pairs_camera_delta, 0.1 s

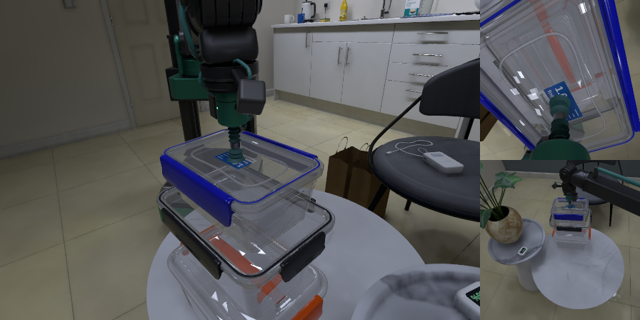R -5 -1 377, 6 89 45, -88 26 -39, 0. Camera 491, -6 -89 -44

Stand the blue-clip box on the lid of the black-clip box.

position x=+0 y=+2 z=+1 grip=+40
